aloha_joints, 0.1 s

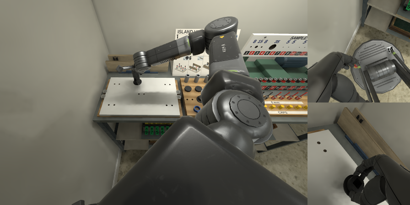R joints 98 65 -119 108 45 -60 88, 486 -368 910, 0 0 -100, 90 -44 0, 29, tips 15 24 124, 25 68 125, 6 68 125, -10 43 56, -22 42 51. L joints -35 10 -4 140 22 -102 28, 101 145 789, -61 -35 -71, -75 -2 66, 96, tips 15 12 123, 21 -106 124, 4 -106 125, -13 -107 122, -28 -104 102. Torso joints 333. Base. Head -46 54. Camera 47 -55 1415, 40 -42 -82, -72 -69 1
[-0.603, 0.174, -0.067, 2.448, 0.386, -1.788, 0.494, 1.00, 0.015, 0.012, 0.123, 0.021, -0.106, 0.124, 0.004, -0.106, 0.125, -0.013, -0.107, 0.122, -0.028, -0.104, 0.102, 1.703, 1.128, -2.074, 1.883, 0.784, -1.048, 1.541, 0.31, 0.015, 0.024, 0.124, 0.025, 0.068, 0.125, 0.006, 0.068, 0.125, -0.010, 0.043, 0.056, -0.022, 0.042, 0.051, 0.333, 0.000, 0.000, 0.000, -0.803, 0.942]

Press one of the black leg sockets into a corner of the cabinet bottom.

[-0.604, 0.174, -0.067, 2.443, 0.386, -1.783, 0.492, 1.00, 0.015, 0.012, 0.123, 0.021, -0.106, 0.124, 0.004, -0.106, 0.125, -0.013, -0.107, 0.122, -0.028, -0.104, 0.102, 1.650, 0.929, -2.023, 1.665, 0.855, -1.020, 1.526, 0.15, 0.018, 0.051, 0.116, 0.022, 0.054, 0.121, 0.006, 0.056, 0.120, -0.011, 0.043, 0.056, -0.021, 0.041, 0.051, 0.335, 0.000, 0.000, 0.000, -0.801, 0.939]
